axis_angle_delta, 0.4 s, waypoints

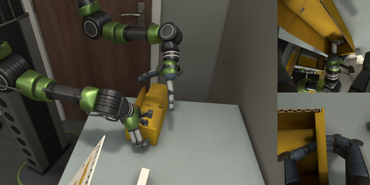R 606 -81 836, 50 -2 -87, 17 -98 12, 6, tips 0 -18 129, 12 5 131, -12 4 131. L 574 59 944, -30 -38 -88, 81 -59 -3, 126, tips 0 103 127, 12 -102 129, -12 -101 129. Base. Camera 818 -578 1476, -35 72 -61, 90 43 -1

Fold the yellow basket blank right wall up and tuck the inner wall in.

right position: 0.1 0.5 -0.1; rotation: 0.99 0.00 0.11 3.5; gripper: 2.4; thumb: 0.0 -0.8 0.0; index: 0.0 1.3 0.0; middle: 0.0 1.3 0.0
left position: 0.0 0.0 0.0; thumb: 0.0 0.0 0.1; index: 0.0 0.0 0.0; middle: 0.0 0.0 0.0
base: 0.0 0.0 0.0
